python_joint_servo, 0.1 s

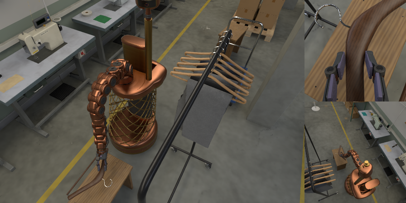R joints -24 26 12 23 151 10 1, 688 196 629, 56 31 -77, 48 -88 0, 37. Torso joints 599. Camera 1062 807 2095, -58 -31 -75, -47 88 1
arm.servo_j([-0.417, 0.453, 0.206, 0.400, 2.639, 0.171, 0.012])
arm.gripper.move(0.037)
torso.move(0.599)

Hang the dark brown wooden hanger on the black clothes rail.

arm.servo_j([-0.416, 0.464, 0.200, 0.394, 2.643, 0.176, 0.022])
arm.gripper.move(0.000)
torso.move(0.627)
